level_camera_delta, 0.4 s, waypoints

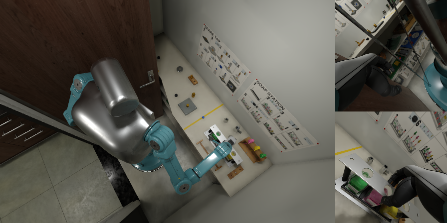R 360 1167 202, 1 100 1, 84 -2 54, 41, tips 15 20 124, 24 75 125, 6 75 125. L -307 1374 498, 4 100 0, -98 4 -21, 45, tips 15 -17 124, 24 -76 125, 7 -77 125. Base. Camera 2169, -2 94 34, 100 2 0

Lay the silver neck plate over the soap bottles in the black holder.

R500509501500499500485t501520495i499490498m500490497 L500500500500500500501t500500500i500499499m500500500 B500500500
